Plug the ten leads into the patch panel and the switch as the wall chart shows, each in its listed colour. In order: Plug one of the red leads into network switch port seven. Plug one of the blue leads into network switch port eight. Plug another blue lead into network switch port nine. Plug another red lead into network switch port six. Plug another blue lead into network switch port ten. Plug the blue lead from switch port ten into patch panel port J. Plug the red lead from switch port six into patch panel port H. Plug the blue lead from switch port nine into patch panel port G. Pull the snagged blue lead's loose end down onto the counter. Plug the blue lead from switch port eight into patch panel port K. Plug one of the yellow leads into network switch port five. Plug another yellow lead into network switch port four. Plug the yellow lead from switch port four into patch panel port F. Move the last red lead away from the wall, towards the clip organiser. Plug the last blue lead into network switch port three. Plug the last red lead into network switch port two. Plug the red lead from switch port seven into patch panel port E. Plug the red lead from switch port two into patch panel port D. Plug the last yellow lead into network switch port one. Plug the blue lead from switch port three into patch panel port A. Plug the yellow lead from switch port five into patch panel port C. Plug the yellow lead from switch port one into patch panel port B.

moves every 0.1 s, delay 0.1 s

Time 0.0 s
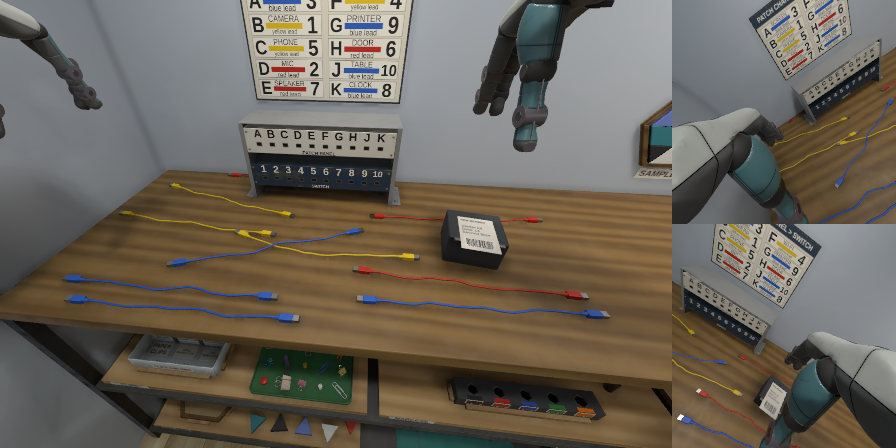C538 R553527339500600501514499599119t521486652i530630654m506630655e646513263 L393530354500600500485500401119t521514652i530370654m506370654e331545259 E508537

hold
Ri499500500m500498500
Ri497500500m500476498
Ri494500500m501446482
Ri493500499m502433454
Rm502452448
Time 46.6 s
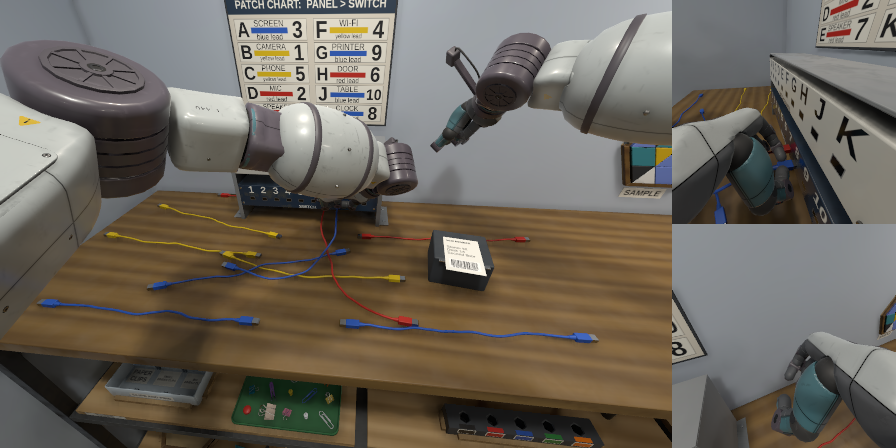C534 R564555416462584539571500571014t524534633i526583636m509555593e641514288 L497597413497584554599507493002t523459633i528430636m509444579e439519321 E495534

hold
hold
hold
hold
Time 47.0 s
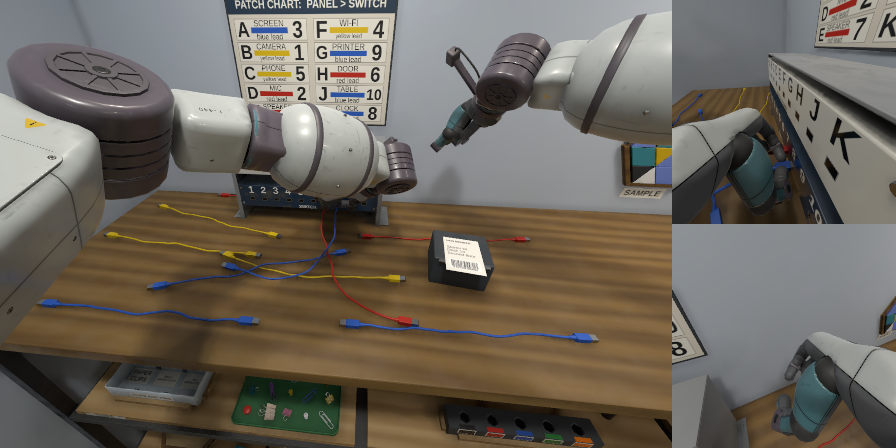C535 R564555416462584539571500571014t524534633i526583636m509555593e641514288 L497598415497584554599508493001t522458633i528430636m509444579e440520321 E495534

L501502505
hold
hold
L502502506499498500500
L503502508498495500500
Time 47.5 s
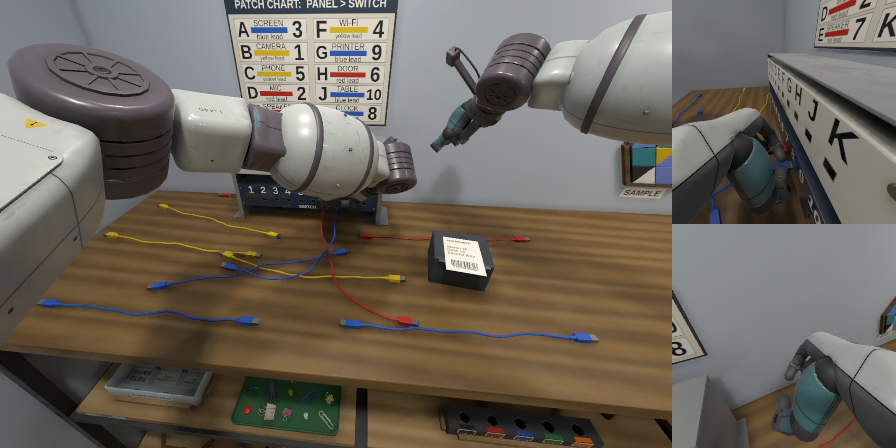C535 R564555416462584539571500571014t524534633i526583636m509555593e641514288 L497598415497584554599508493001t522458633i528430636m509444579e440520321 E495534

L503502508498496500500
hold
hold
L501503504
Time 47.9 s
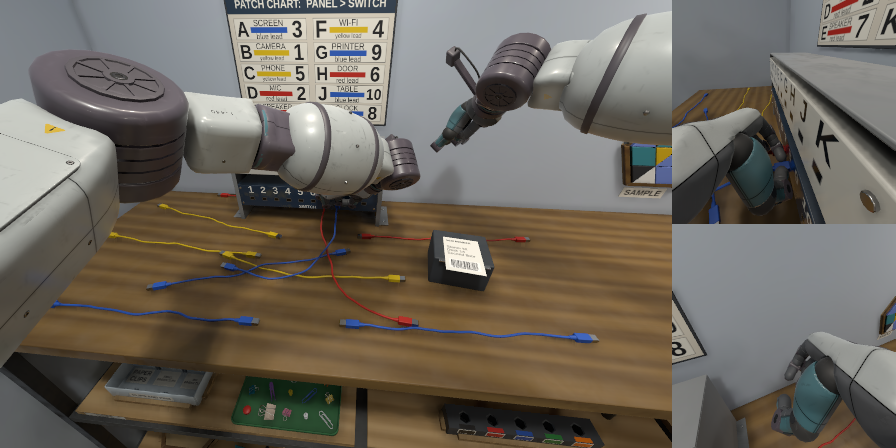C535 R564555416462584539571500571014t524534633i526583636m509555593e641514288 L497597416495585552600508498001t522458633i528430636m509444579e443521321 E495534

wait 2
L500502502t503489495i502511494
L499501501t500501500i500501500
L499500501i500499500
L499500500
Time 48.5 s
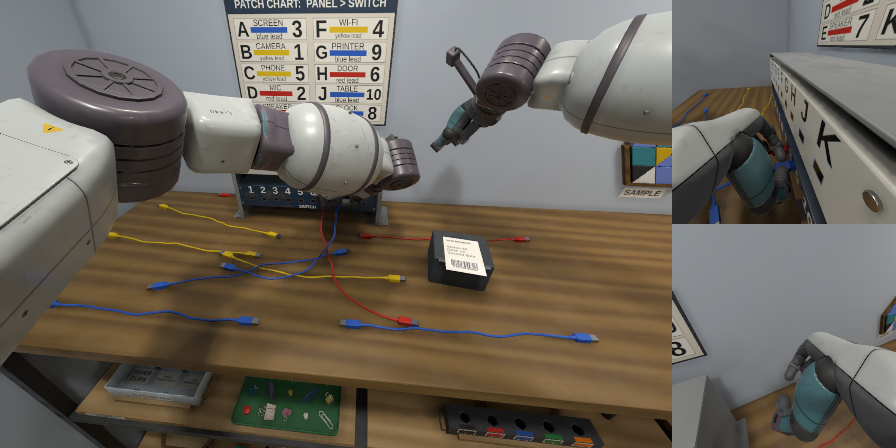C535 R564555416462584539571500571014t524534633i526583636m509555593e641514287 L497597415495585552600507498001t523459633i528430636m509444579e443521321 E495534

L500501496500498499500t500501500i500498500
L500501491501496498500t500502500
L500502487501495498500t500505500i499495500m500500501
L500502486501495498500t501505500i498492500m500501506
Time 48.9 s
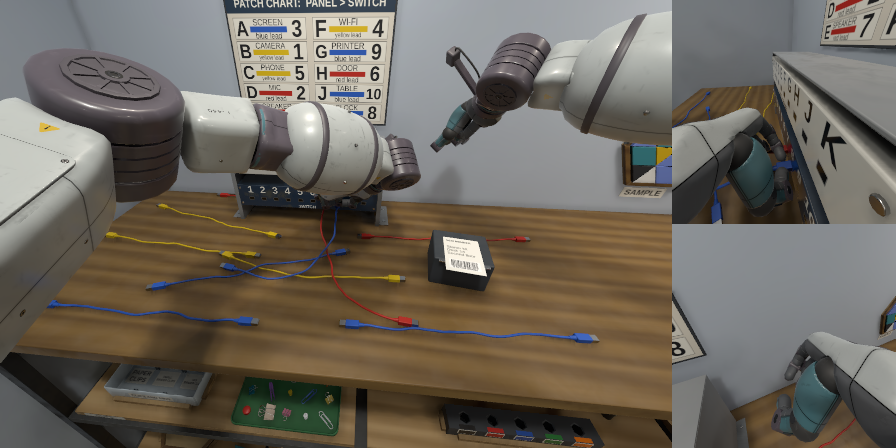C535 R564555416462584539571500571014t524534633i526583636m509555593e641514287 L497597414495585553600506500004t522460633i528428636m509444579e442521321 E495534

L500502487501495498500t502502500i498491499m500500507
L500501489502495499500t502499500i499496499m500500507
L500500493t501497500i500500499m500500507
L501500497500499500500i500502500m500501506
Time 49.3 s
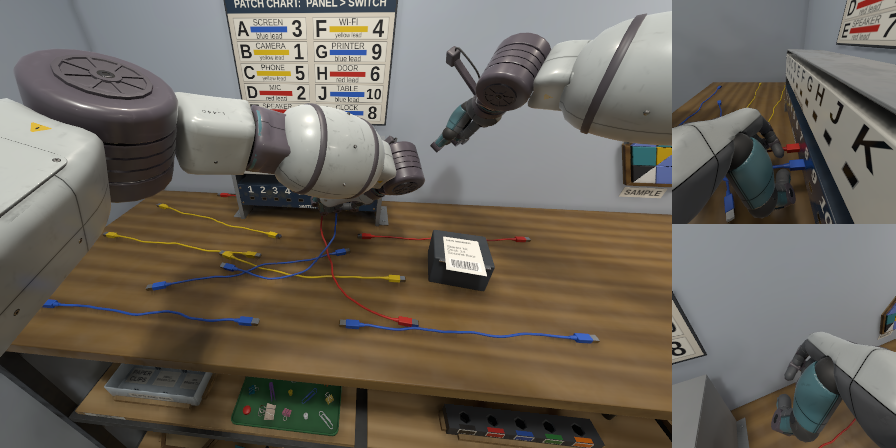C535 R564555416462584539571500571014t524534633i526583636m509555593e641514287 L497598408493584554600504507011t524464633i526420635m509444585e441521320 E495534

Lm500501505
hold
Lt500503500i500497500
L499500499t500504500i499496500
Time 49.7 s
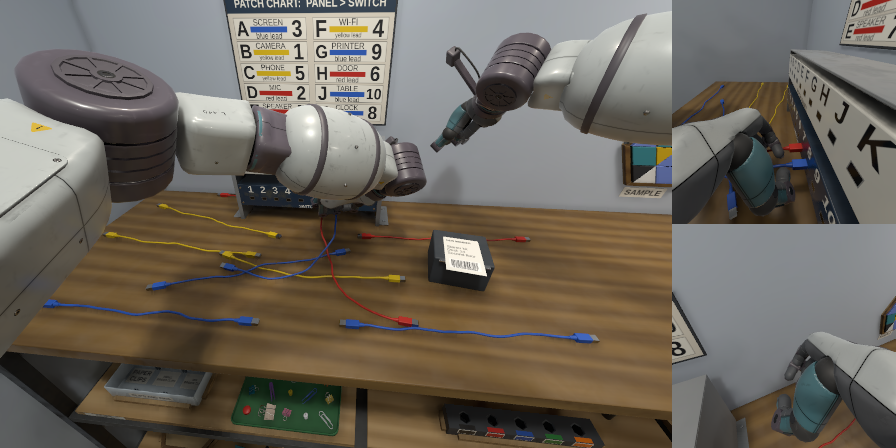C535 R564555416462584539571500571014t524534633i526583636m509555593e641514287 L497598408493584554600504508008t524462633i526422635m509445592e441521321 E495534

Lt500504500
hold
L499499499
L499495494
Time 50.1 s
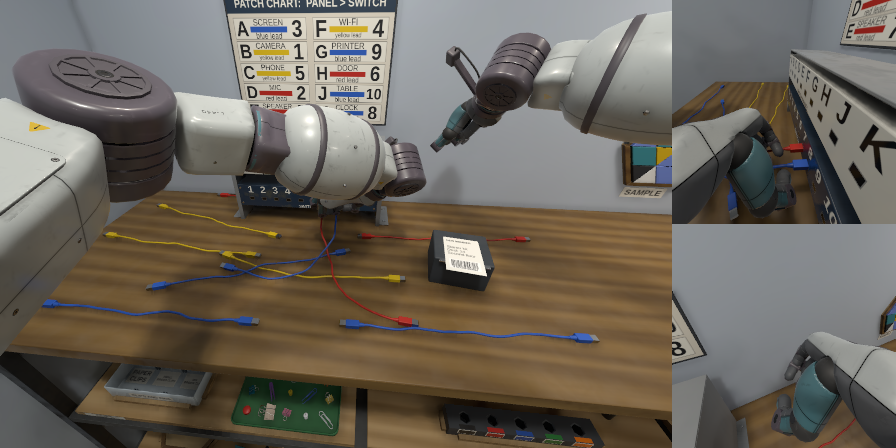C535 R564555416462584539571500571014t524534633i526583636m509555593e641514287 L497598407493584554600504508014t524466633i526418635m509445592e441521321 E495534

L498489487
L497481477500501500500
L493476468500504500500e477474492
L487479462500510500500
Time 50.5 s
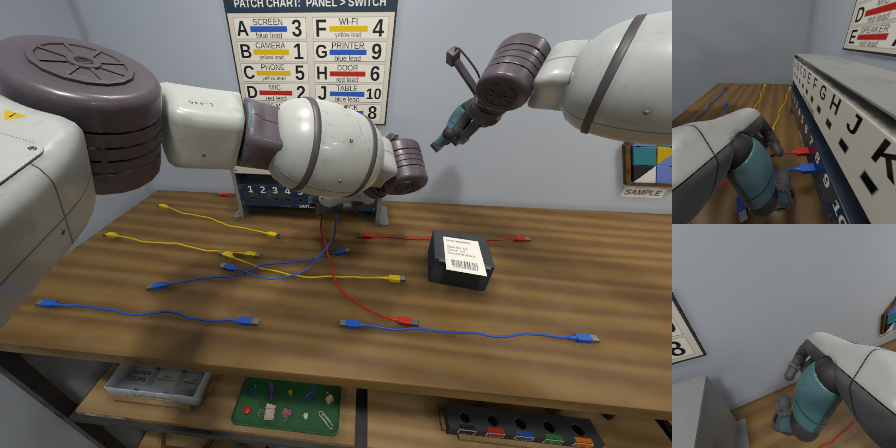C535 R564555416462584539571500571014t524534633i526583636m509555593e641513287 L496593401493583555600504507014t524466633i526418635m509445592e434514318 E495534

L481484460500516499500
L477491462499519499500
L477495465499520500500
L478498467499520500500
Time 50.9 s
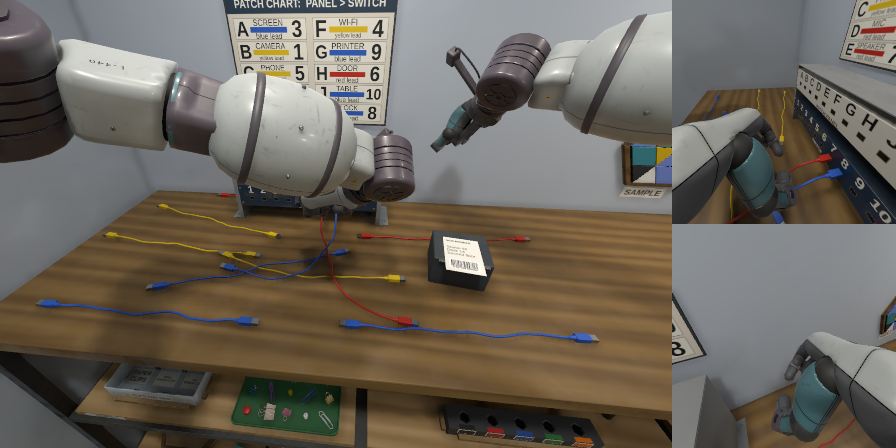C535 R564555416462584539571500571014t524534633i526583636m509555593e641514287 L490587387504583555599503488014t524466633i526418635m509445592e419506314 E495534

L479498468499521500500
L478498468499521499500
L478498468500520499500e447493470
L477500468500520499500e448495467
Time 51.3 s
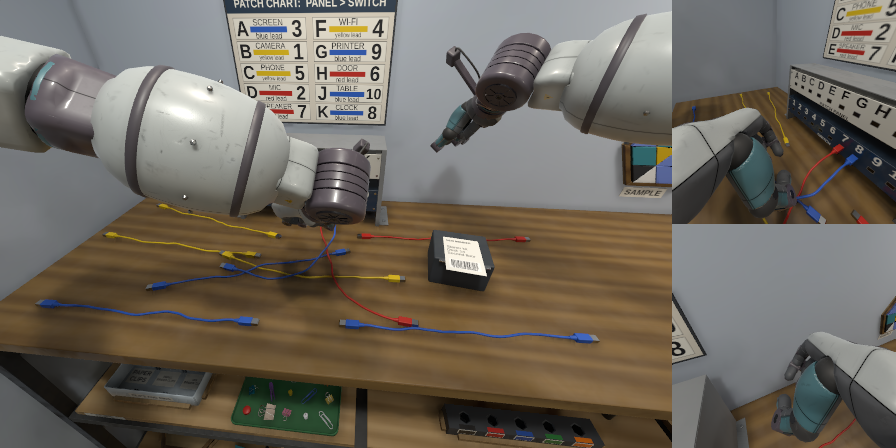C535 R564555416462584539571500571014t524534633i526583636m509555593e641514287 L482586374520584551592503460014t524466633i526418635m509445592e397502304 E495534

L478499468500520500500e445500464
L478500468499521500500e441518462
L478500469499521500500e440523458
L478502470500520499500
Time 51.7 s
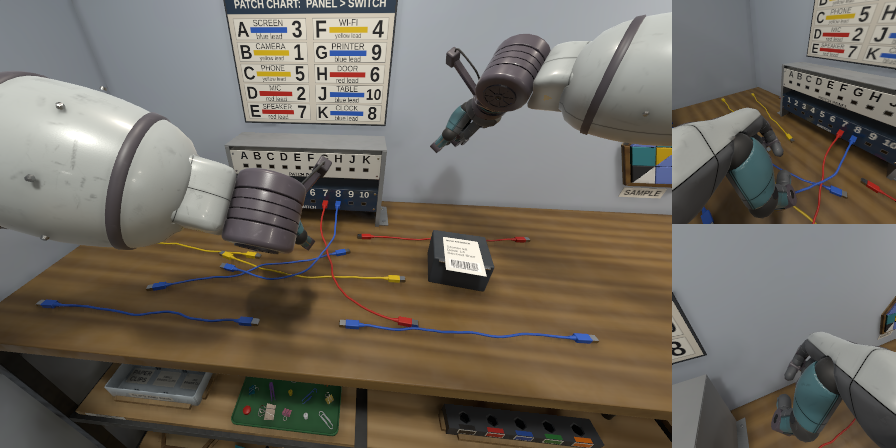C535 R564556416462584539571500571014t524534633i526583636m509555593e641514287 L474586360533584543577503436014t524466633i526418635m509445592e375504290 E495534

L479504470500520499500e445526451
L480507471500520499500e447535449
L480512473500521499500
L480516475500521499500
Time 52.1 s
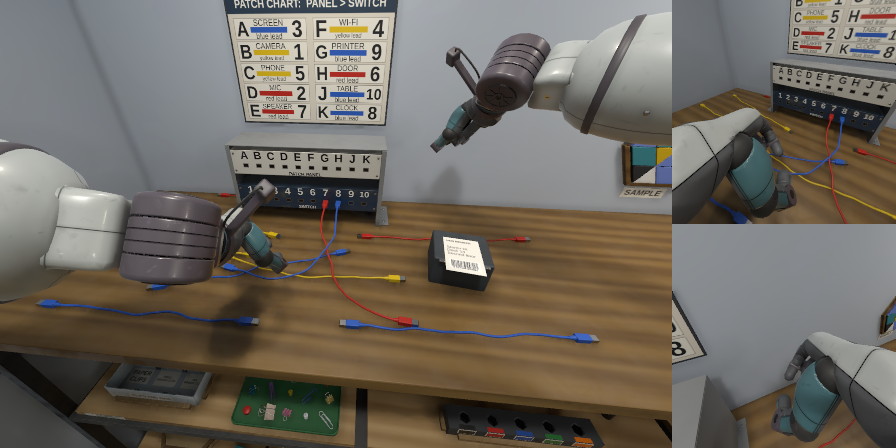C535 R564556416462584539571500571014t524534633i526583636m509555593e641514287 L466588347544584531556502417014t524466633i526418635m509445592e353514272 E495534

L481519475500520499500e466530448
L482520475500520499500e470532448
L482521476499520500500e475527451
L482523478499519500500e481520456
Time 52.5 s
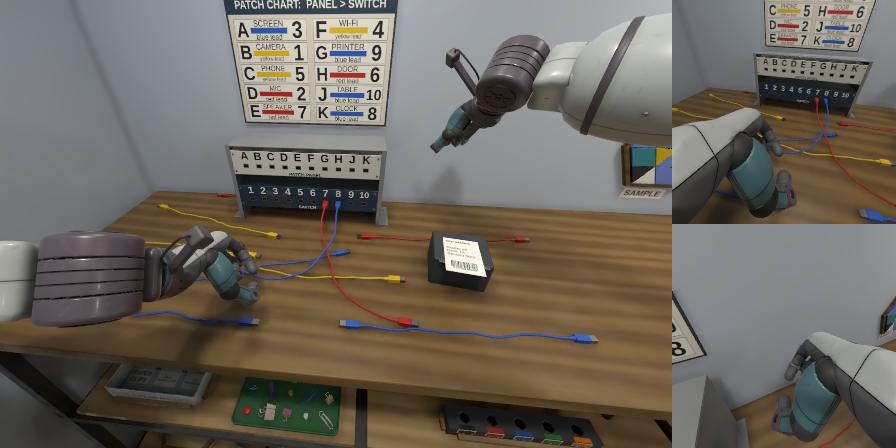C535 R564556416462584539571500571014t524534633i526583636m509555593e641514287 L459596336551584517530501405014t524466633i526418635m509445592e339526251 E495534

L485524482500517499500e486518464
L490526488500511499500e492519477
L495524495499505499500e496517491
L498516499e499508499
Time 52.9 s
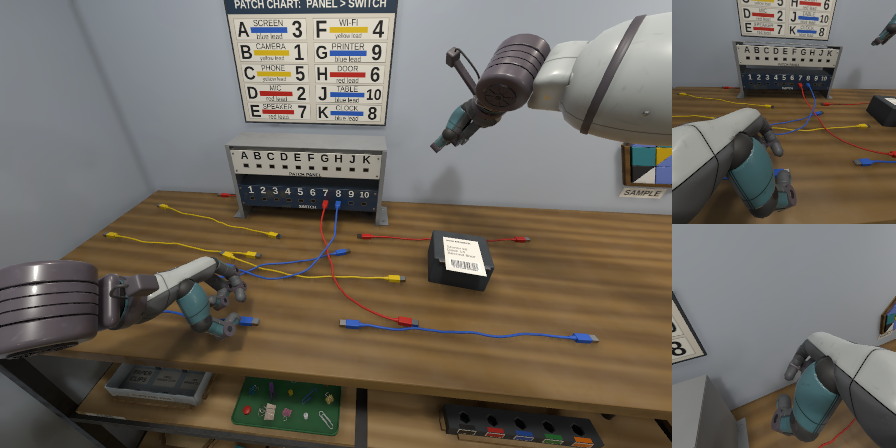C535 R564555416462584539571500571014t524534633i526583636m509555593e641514288 L454605328554584505508501400014t524466633i526418635m509445592e333534237 E495534

Le501502501
hold
hold
hold
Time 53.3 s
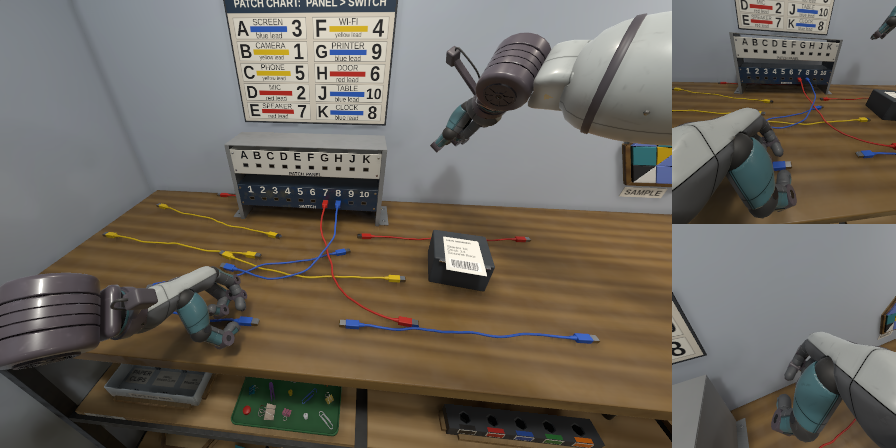C535 R564555416462584539571500571014t524534633i526583636m509555593e641513287 L454609327554584504506500400014t524466633i526418635m509445592e332536236 E495534

L500500501
hold
hold
L497506506
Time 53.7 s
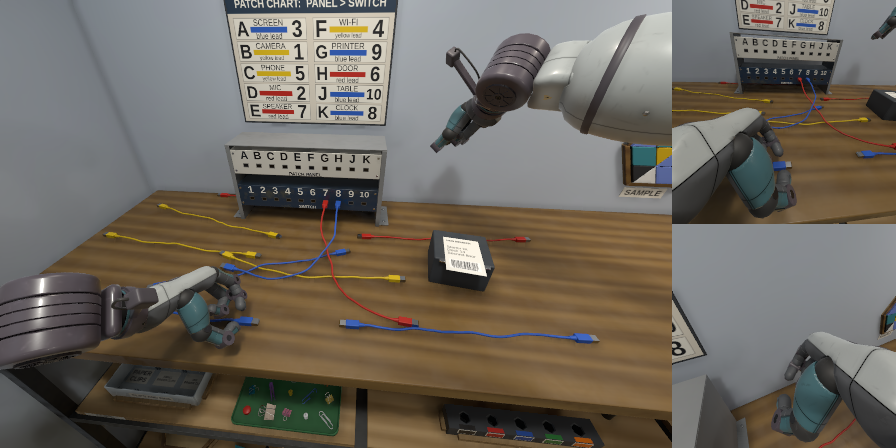C535 R564556416462584539571500571014t524534633i526583636m509555593e641514287 L454609327554584503507500400014t524466633i526418635m509445592e332536237 E495534

L495511512
L494516516
L494517514500499500500
L496518509
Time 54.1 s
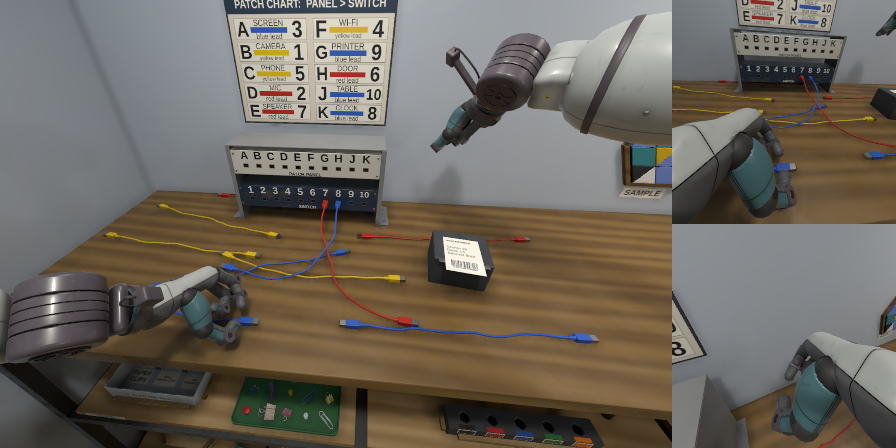C535 R564555416462584539571500571014t524534633i526583636m509555593e641514287 L452613331554584503506500400014t524466633i526418635m509445592e333537239 E495534

L498517504
L500510501
L500504500
hold
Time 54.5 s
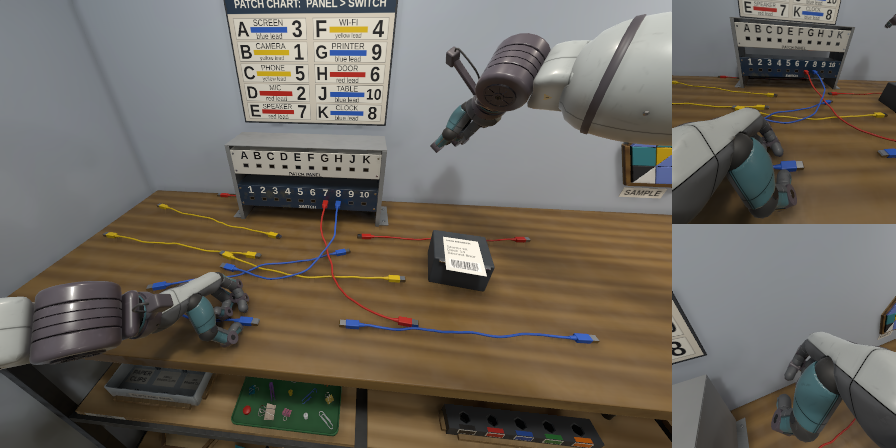C535 R564555416462584539571500571014t524534633i526583636m509555593e641514287 L451619334554584504507500400014t525466633i526418635m509445592e334539241 E495534

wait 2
Lt499497501i500503500
Lt499496500i500505500
hold
Lt499497500i500505500
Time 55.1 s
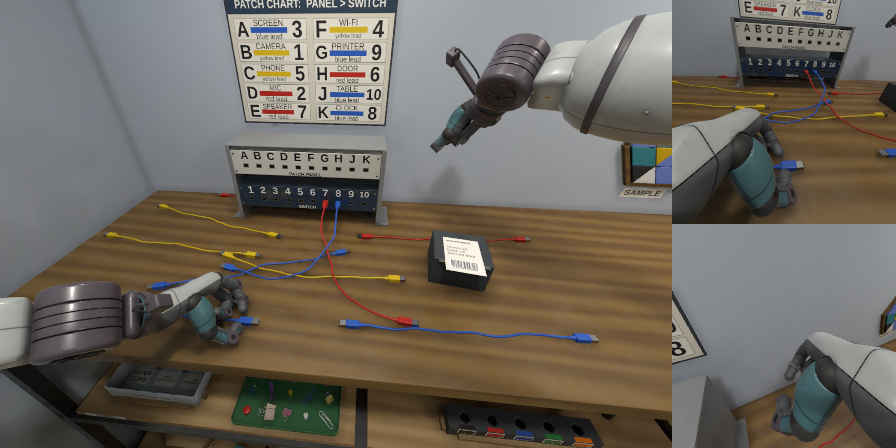C535 R564555416462584539571500571014t524534633i526583636m509555593e641514288 L451619333554584504507500400011t525464633i526420635m509445592e334539241 E495534

Li501505500
Li501505500
Lt499498500i501505500
Lt499497500i500505500
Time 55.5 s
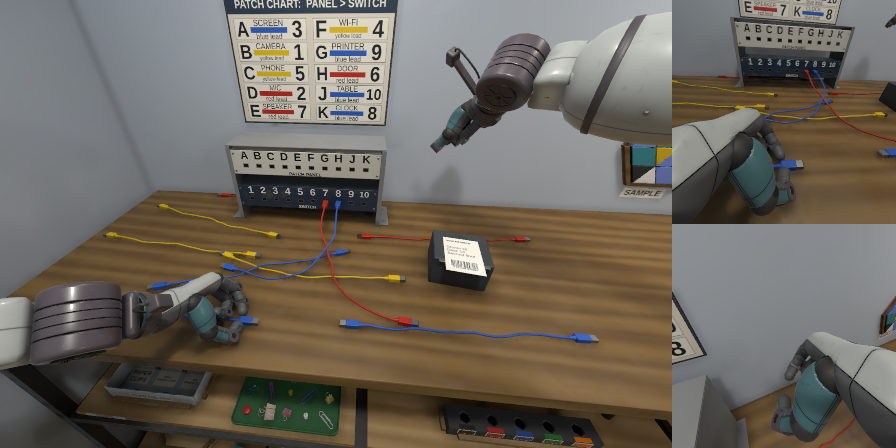C535 R564555416462584539571500571014t524534633i526583636m509555593e641514287 L451619333554584504507500400006t525462633i527426635m509445592e334539241 E495534

Lt499496500i500505500
Lt499499500i500501499
Lt500495498i501504497m500500497
Lt500492496i502507495m500501496
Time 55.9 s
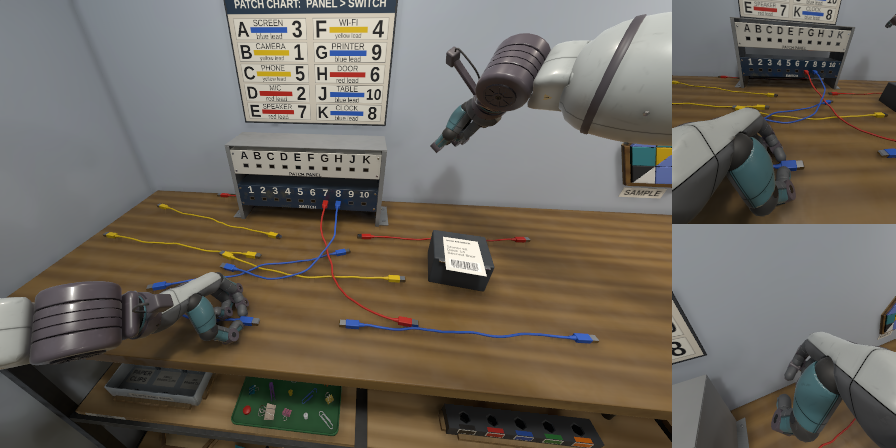C535 R564555416462584539571500571014t524534633i526583636m509555593e641514287 L451619333554584504507500400003t525461633i527429636m509445592e334539241 E495534

Lt500491497i502508496
Lt500491497i502509496m500500496
L500495500i501509496m500500496
L500486500t500491497m500500496
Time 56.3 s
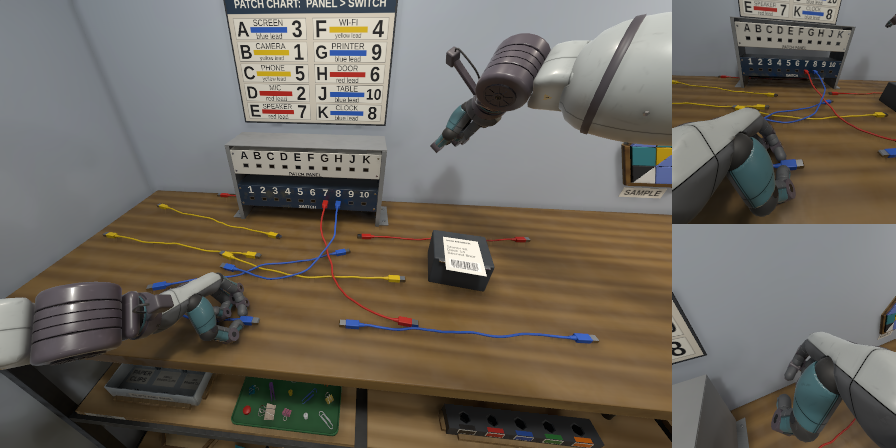C535 R564555416462584539571500571014t524534633i526583636m509555593e641514287 L451619333554584504507500400001t525459632i528430635m509446588e334540241 E495534

L501473502500498500500t500492497i501508496m500500496e500486498
L503461506500495500500t500495499i501505498m500500496
L508456514500491500500t500496499m500500496
L512460522500486501500t500495498i500506497m500500497
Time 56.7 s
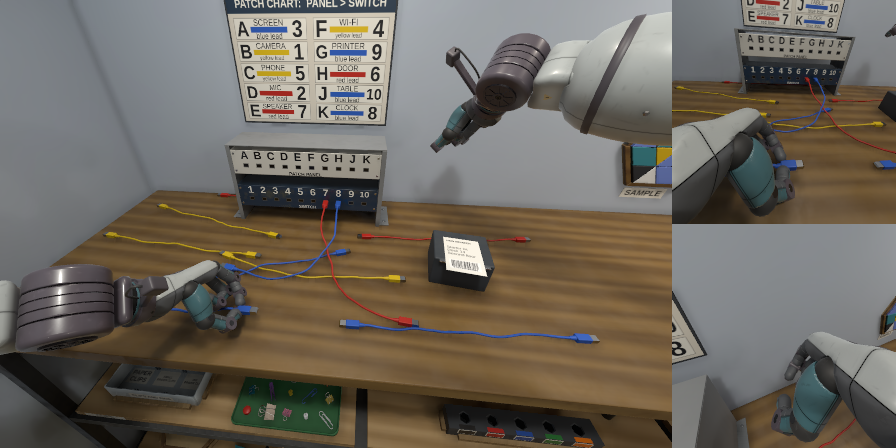C535 R564555416462584539571500571014t524534633i526583636m509555593e641514287 L451609335554584506511500401001t525459633i528430635m509446583e334535240 E495534

L516465527500482501500t501493497i501507496m500499498
L517470529500480500500i501508496m500498498e521482544
L517473530500479500500t501492497i502509496e526480548
L517474530501479501500t501491496i502510495e529477549
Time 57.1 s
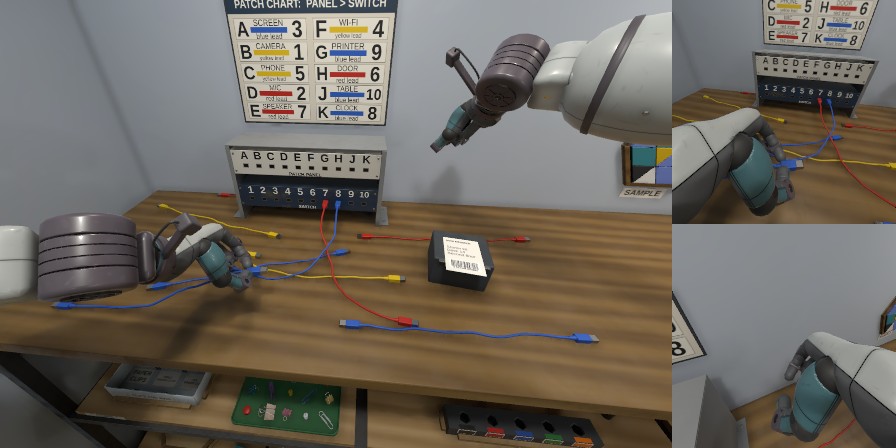C535 R564556416462584539571500571014t524534633i526583636m509555593e641514287 L456594345551584518533500406002t525459633i527430636m509445579e339529253 E495534

L517475530500479501500
L517474530500480501500
L517476530500480501500
L517476530500479501500
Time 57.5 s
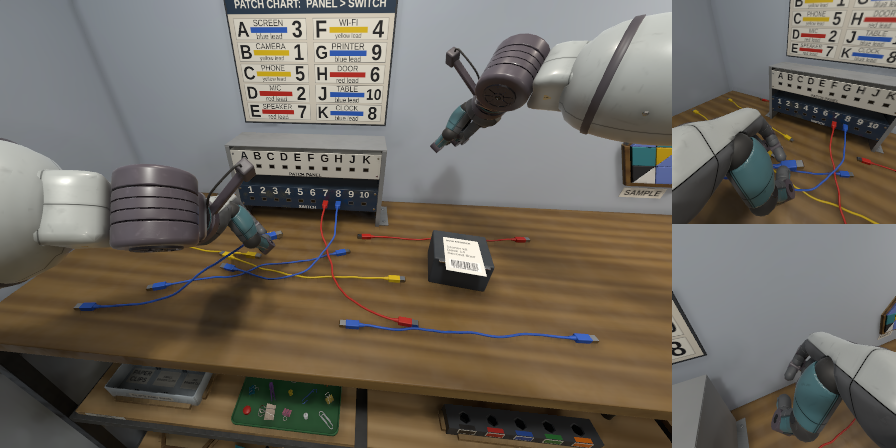C535 R564556416462584539571500571014t524534633i526583636m509555593e641514287 L462583358544584532559500419002t525459633i527430636m509444578e351521271 E495534

L518476531500479501500e546476543
L519476530500479502500
L521478528500479502500
L524482525500479501500
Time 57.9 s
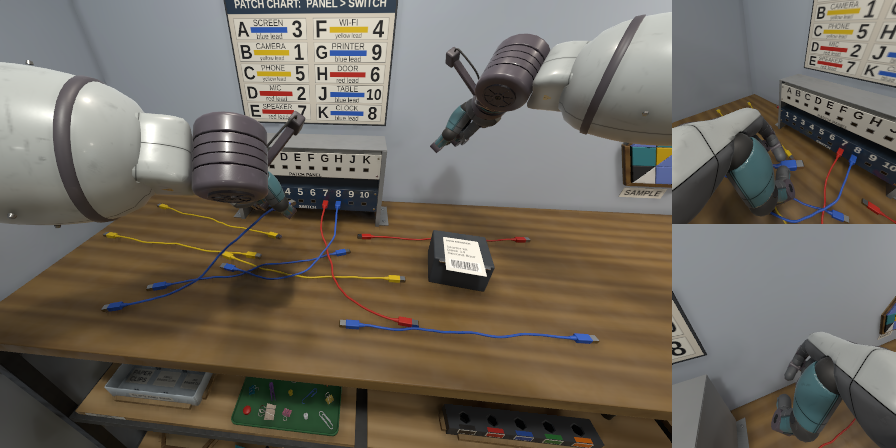C535 R564556416462584539571500571014t524534633i526583636m509555593e641514287 L469573371532584543579501439002t525459633i527430636m509444578e368512288 E495534

L527487523500479501500
L530491520500479501500
L534496516499479501500e565492533
L538501512499479501500e570486528
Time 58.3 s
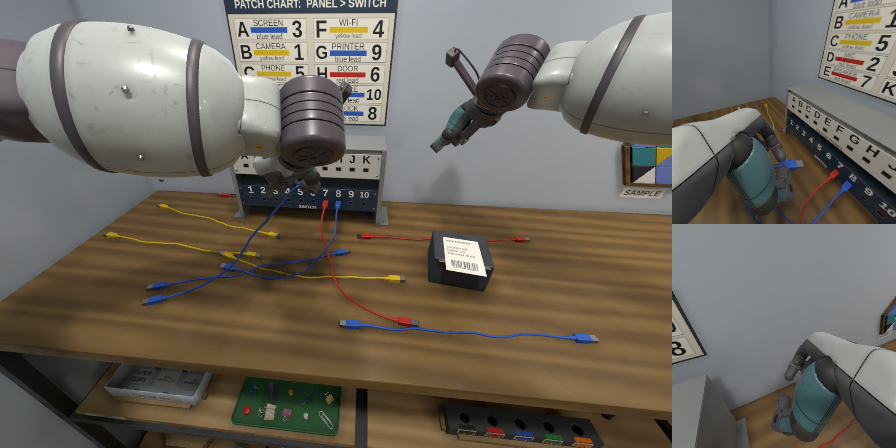C535 R564556416462584539571500571014t524534633i526583636m509555593e641514287 L478567380518584551593502464002t525459633i527430636m509444578e390508302 E495534

L543506510499480501500e579476522
L545512509500480502500e581480518
L542520510500481501500e575499518
L537534513499483501500e566521519
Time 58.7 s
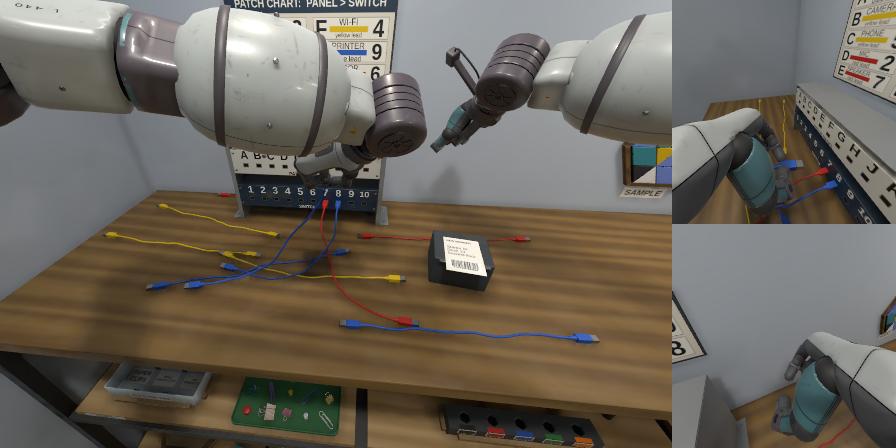C535 R564555416462584539571500571014t524534633i526583636m509555593e641514287 L494568385502585553600503492002t525459633i527430636m509444578e420500312 E495534

L526546518499488500500e554519513
L514552520e537521510
L505547524e522523508
L503540529500500500500
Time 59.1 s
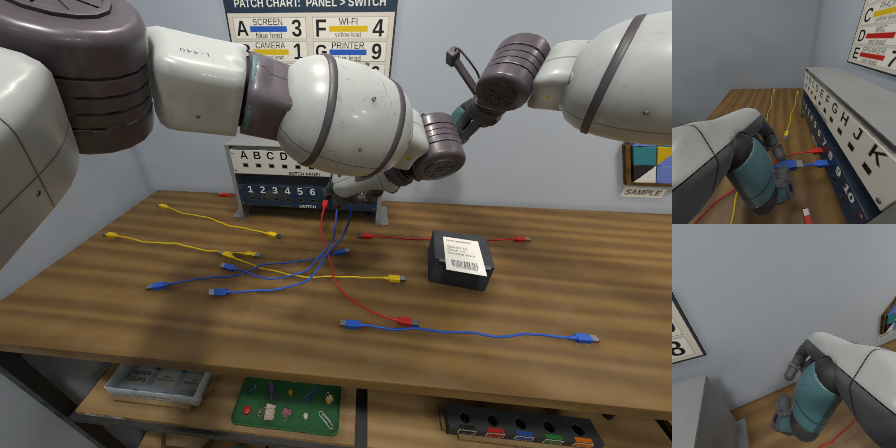C535 R564556416462584539571500571014t524534633i526583636m509555593e641513287 L505585391492585552599504509002t525459633i527430636m509444578e442507317 E495534

L502528532
L503517528e511521505
L501508519e504516503
L500502509e500510502
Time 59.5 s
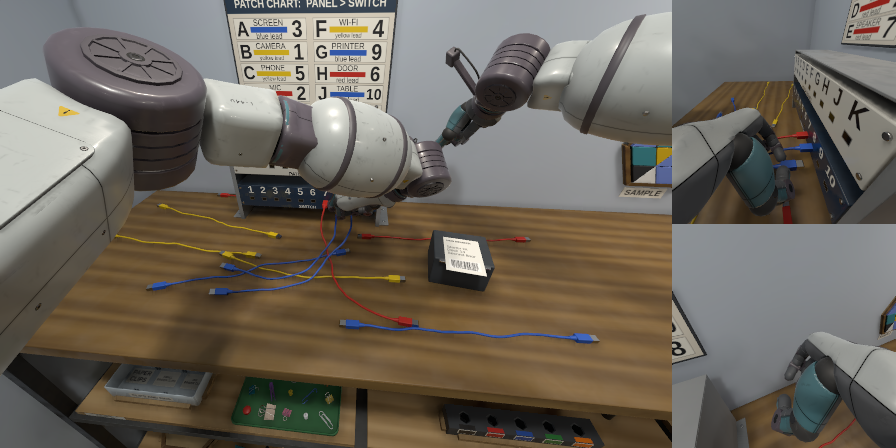C535 R564556416462584539571500571014t524534633i526583636m509555593e641514287 L506597403491585552599504510002t525459633i527430636m509444578e450518320 E495534

hold
Lt501494498i501507497
L500500500501501500500t501496499i501504498
hold
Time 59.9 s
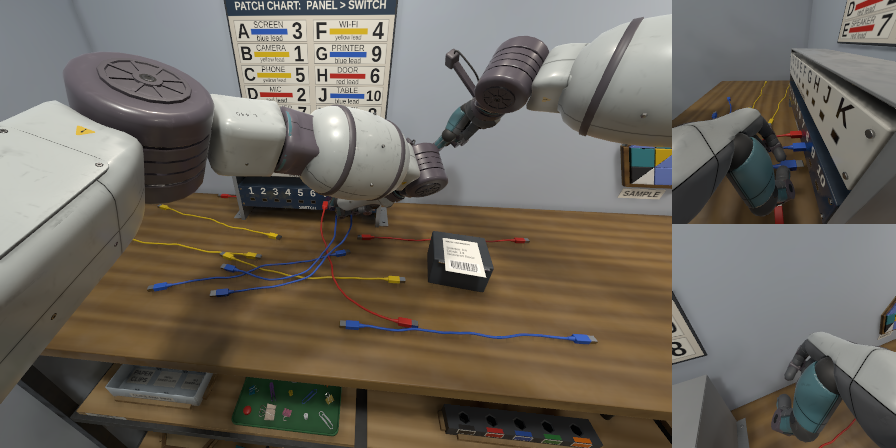C535 R564556416462584539571500571014t524534633i526583636m509555593e641514288 L506599405492585552599504510002t525459633i527430636m509444578e450521321 E495534

L500500500
Lt500496498
hold
L500500501
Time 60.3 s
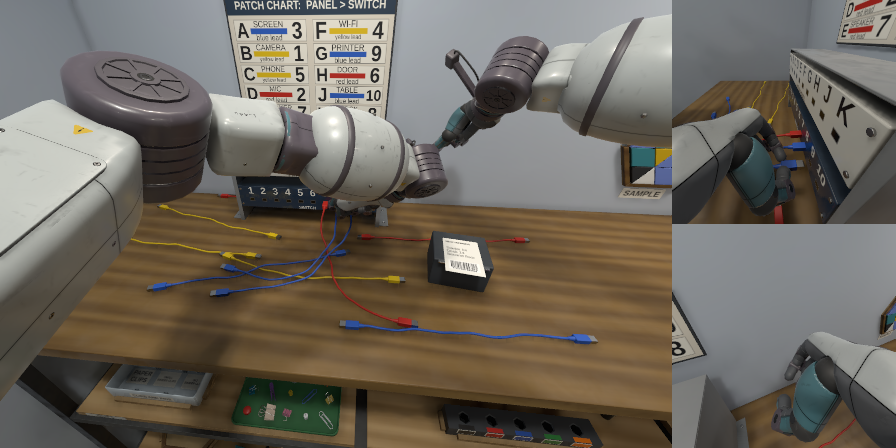C535 R564556416462584539571500571014t524534633i526583636m509555593e641514287 L506599405492585553600504509003t525460633i528430636m509444578e450521321 E495534

L499500505500501500500
L498499508501503501500e496505501
L498499506e497507502
hold
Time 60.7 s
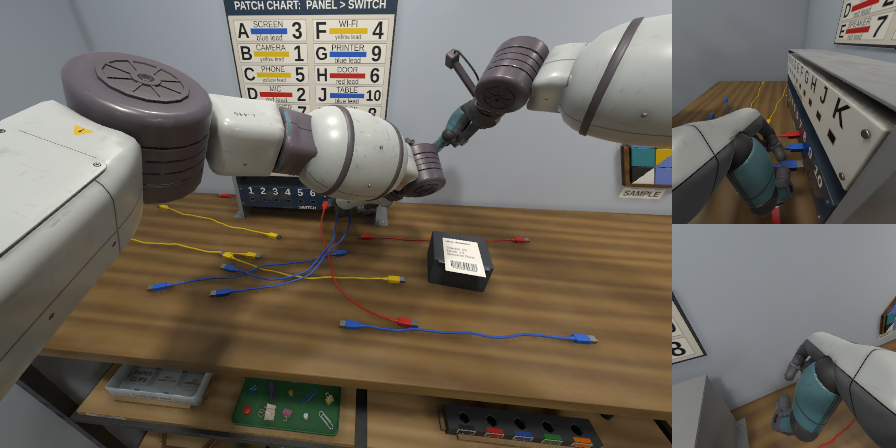C535 R564556416462584539571500571014t524534633i526583636m509555593e641514287 L506598407493584553600505507003t525460633i528430636m509444578e448522321 E495534

hold
hold
L500500500
hold
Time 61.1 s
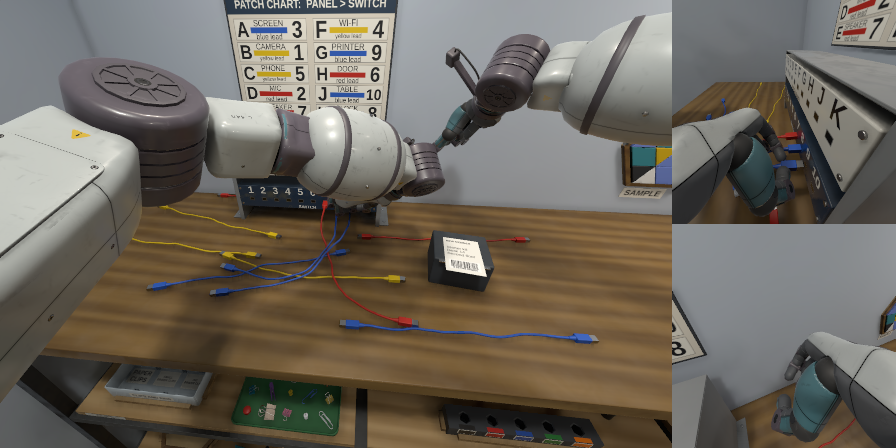C535 R564556416462584539571500571014t524534633i526583636m509555593e641514287 L506598407493584554600505506003t525460633i528430636m509444578e448522321 E495534

hold
hold
L500500502499499500500t501494498i501505497m500500501
L500501503499498500500t501491497i501508495e502511502
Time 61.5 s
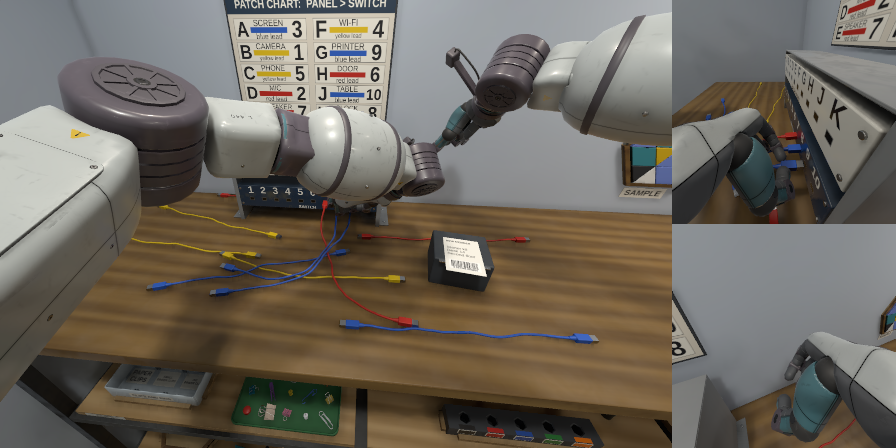C535 R564556416462584539571500571014t524534633i526583636m509555593e641514287 L506598408493584554600505506003t525460633i528430636m509444578e448522321 E495534

L500502505t501490496i501509494e500514502
L500502507t502489496i502511494e500514502
Lt500489496i502510495m500500499
Lt501488495i502512494
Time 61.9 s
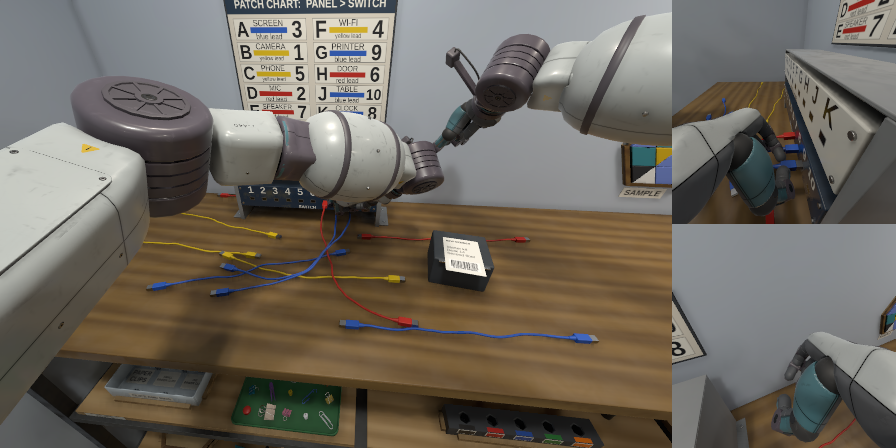C535 R564556416462584539571500571014t524534633i526583636m509555593e641514287 L506598409492585552600505508002t525459633i527430635m509444579e449527322 E495534

Lt501486494i502514493
L499500501
hold
Lt502484493i503516491
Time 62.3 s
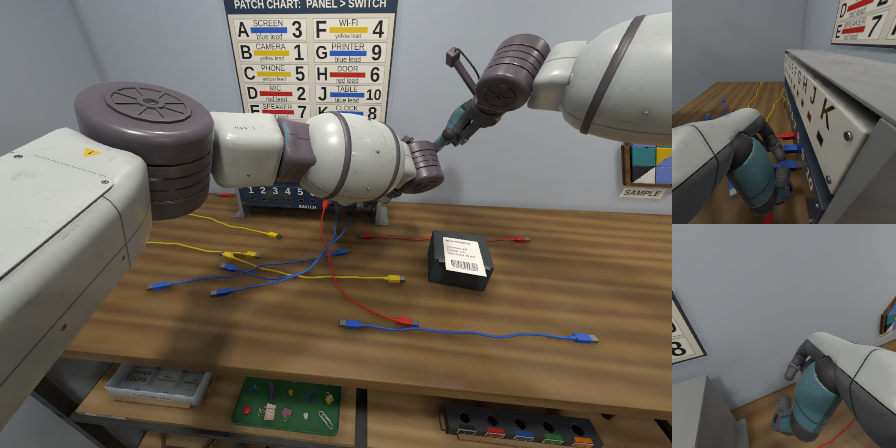C535 R564556416462584539571500571014t524534633i526583636m509555593e641514287 L506598410492585553600505508002t524459633i527430636m509444578e449527322 E495534

Lt502481491i504518489
Lt503479490i504520488
L500501502t503478488i501521486
L500501503i504522486
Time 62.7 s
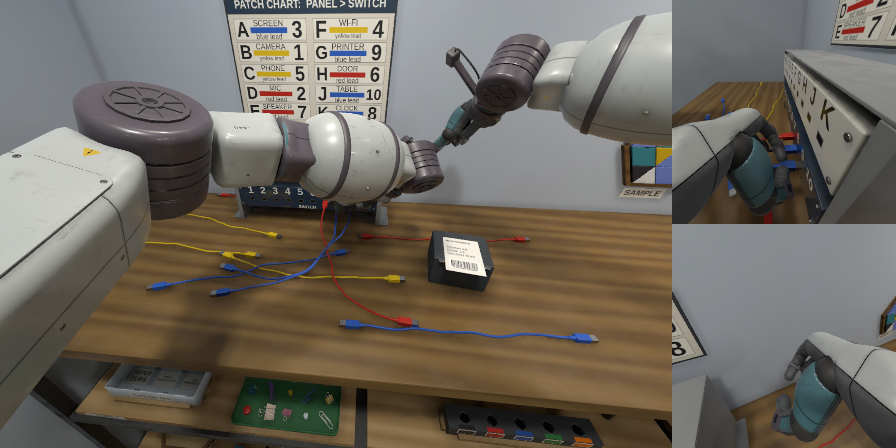C535 R564556416462584539571500571014t524534633i526583636m509555593e641514287 L506598410492584553600505508001t523459633i527430636m509444578e449527322 E495534

L500502506501500500500t504477488e502510502
L501502509t504477488e502514502
L500503510e503513502
L500503510e504512502
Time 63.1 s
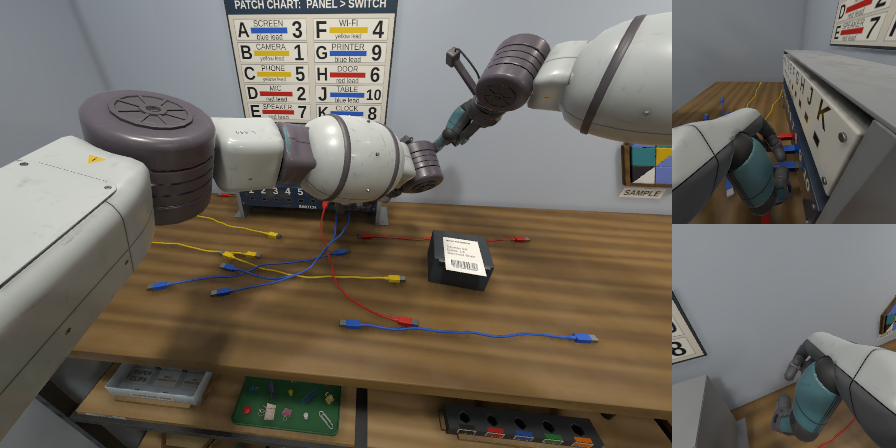C535 R564555416462584539571500571014t524534633i526583636m509555593e641514288 L506598411492584554600505508001t523459633i528430637m509444578e449530322 E495534

L500504511500500500500e503512501
Le503509501
hold
L500504506500500500500
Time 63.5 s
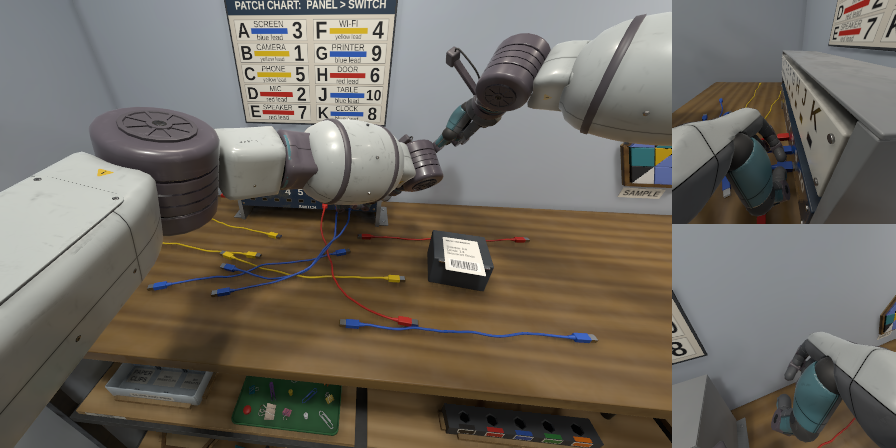C534 R564555416462584539571500571014t524534633i526583636m509555593e641514288 L506598413491584554600505508000t519458633i528430637m509444578e449533323 E495534

hold
hold
L500503506499498500500
L501504507498497501500e510510500
